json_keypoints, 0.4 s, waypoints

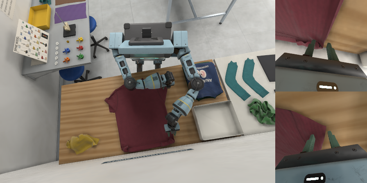R 317 173 39, 2 -1 -100, -22 98 -1, 44. L 734 211 43, 51 10 -85, -20 98 0, 38. Base. Camera 776 35 1270, -32 -10 -94, -5 100 -9
{"right": {"points": [314.2, 173.4, 159.2, 323.6, 141.4, 39.6, 309.7, 203.7, 38.9]}, "left": {"points": [672.3, 198.5, 145.2, 728.0, 239.1, 42.7, 739.5, 182.1, 42.9]}, "base": [0.0, 0.0, 0.000]}

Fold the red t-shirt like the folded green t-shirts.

{"right": {"points": [303.9, 173.2, 138.1, 312.5, 141.5, 18.3, 298.1, 203.6, 17.8]}, "left": {"points": [685.2, 199.0, 123.5, 741.4, 240.0, 21.5, 753.4, 183.1, 21.8]}}
